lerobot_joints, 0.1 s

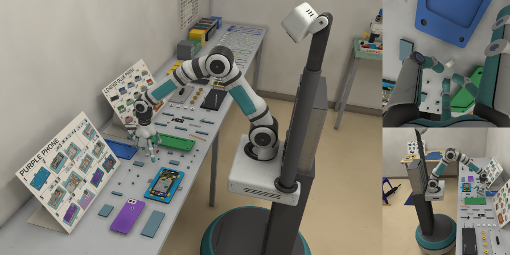R joints -3 29 102 0 49 128, 596 24 31, -1 -1 -100, -57 -82 1, 25, tips 0 -21 133, 113 -37 129, 12 17 132, -12 17 132, -113 -36 129. Torso joints 521. Base. Camera 33 1184 1033, 23 -79 -57, -96 -29 1
{"j1.pos": -2.6, "j2.pos": 28.9, "j3.pos": 101.9, "j4.pos": -0.3, "j5.pos": 49.4, "j6.pos": 127.7, "grip.pos": 16, "thumb_x.pos": 0.0, "thumb_y.pos": -20.6, "thumb_z.pos": 132.8, "index_x.pos": 113.2, "index_y.pos": -36.5, "index_z.pos": 128.9, "middle_x.pos": 12.2, "middle_y.pos": 16.7, "middle_z.pos": 132.4, "ring_x.pos": -11.8, "ring_y.pos": 16.5, "ring_z.pos": 132.3, "little_x.pos": -112.6, "little_y.pos": -36.3, "little_z.pos": 129.2, "t1.pos": 521.3, "forward.pos": 0.0, "left.pos": 0.0, "turn_left.pos": 0.0}

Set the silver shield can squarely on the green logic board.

{"j1.pos": -2.3, "j2.pos": 29.8, "j3.pos": 101.8, "j4.pos": 0.2, "j5.pos": 48.4, "j6.pos": 126.8, "grip.pos": 16, "thumb_x.pos": 0.0, "thumb_y.pos": -20.1, "thumb_z.pos": 132.8, "index_x.pos": 113.1, "index_y.pos": -36.4, "index_z.pos": 129.1, "middle_x.pos": 12.6, "middle_y.pos": 16.9, "middle_z.pos": 132.5, "ring_x.pos": -11.9, "ring_y.pos": 16.8, "ring_z.pos": 132.5, "little_x.pos": -112.4, "little_y.pos": -36.5, "little_z.pos": 129.0, "t1.pos": 521.4, "forward.pos": 0.0, "left.pos": -0.1, "turn_left.pos": 0.0}
